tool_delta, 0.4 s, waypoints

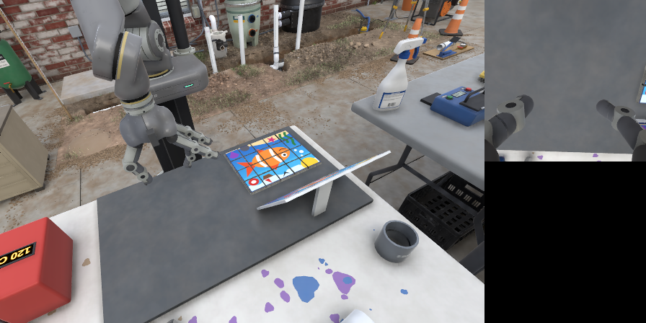R -224 419 434, 1 100 1, 89 -1 45, 80, tips 0 -53 176, 30 125 157, 0 51 178, -30 123 159. Base. Camera 590, -6 69 73, 100 8 0

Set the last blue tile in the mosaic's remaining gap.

R499495501501500500499t500500499i500500500m500499500r500502498
